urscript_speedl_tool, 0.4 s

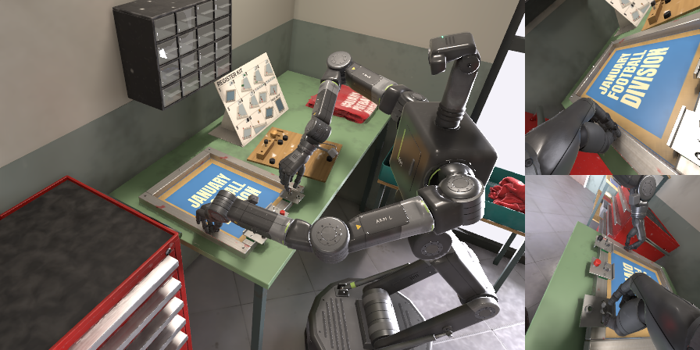R 147 899 1091, 0 100 1, -81 1 -58, 7, tips 15 31 125, 15 63 126, 6 43 74, -10 40 66, -21 39 60. L -108 935 905, -2 100 1, 46 1 -89, 0, tips 13 -48 121, 21 -45 123, 5 -49 124, -12 -51 122, -28 -88 110. Base. Camera 975, 3 61 79, 100 -5 0

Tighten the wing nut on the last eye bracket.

speedl(in_tool([-0.001, -0.002, 0.000, 0.00, 0.00, -0.83]), a=5) # right
rq_move(237) # right
set_thumb([0.000, 0.000, 0.000]) # right
set_index([0.000, 0.000, 0.000]) # right
set_middle([0.000, 0.000, 0.000]) # right
set_ring([0.000, 0.000, 0.000]) # right
set_little([0.000, 0.000, 0.000]) # right
speedl(in_tool([0.000, 0.000, 0.000, 0.00, 0.00, 0.00]), a=5) # left
rq_move(253) # left
set_thumb([0.000, 0.000, 0.000]) # left
set_index([0.000, 0.000, 0.000]) # left
set_middle([0.000, 0.000, 0.000]) # left
set_ring([0.000, 0.000, 0.000]) # left
set_little([0.000, 0.000, 0.000]) # left
set_base([0.000, 0.000, 0.000])
